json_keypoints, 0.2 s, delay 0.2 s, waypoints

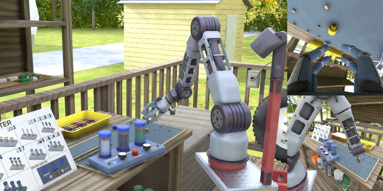R 563 -493 106, 74 -24 -63, 7 96 -28, 31, tips 18 -24 147, 18 23 147, -18 23 147, -18 -23 146. Base. Camera 914 1265 670, -18 -95 -24, -98 18 1
{"arm": {"points": [474.6, -464.0, 182.0, 561.2, -517.1, 113.2, 564.8, -468.3, 99.0], "thumb": [17.9, -23.8, 147.0], "index": [18.4, 23.2, 146.8], "middle": [-18.4, 23.2, 146.6], "ring": [-18.4, -22.6, 146.5]}, "base": [0.0, 0.0, 0.000]}

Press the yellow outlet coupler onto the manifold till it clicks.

{"arm": {"points": [461.9, -484.6, 155.5, 545.8, -540.4, 85.7, 561.4, -492.6, 84.3], "index": [18.4, 22.6, 145.9], "middle": [-18.4, 22.8, 146.7], "ring": [-18.4, -22.9, 146.5]}, "base": [0.3, 0.3, 0.000]}
